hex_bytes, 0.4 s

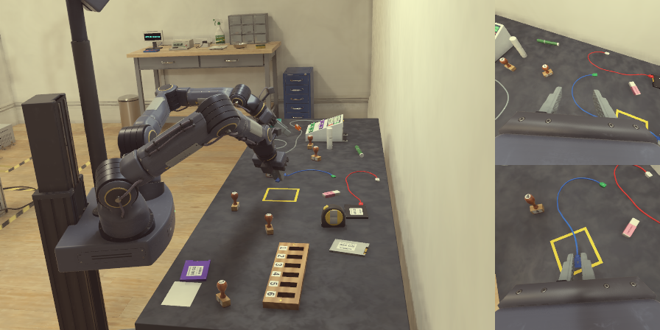R 71 649 1706, 28 82 50, 87 0 -48, 13. L 116 554 1951, 74 67 8, 11 0 -99, 60. Base. Camera 733, -2 33 94, 100 6 0

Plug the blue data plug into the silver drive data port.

A0F7F83AF72F893907FFF80080080080080080074B800800800
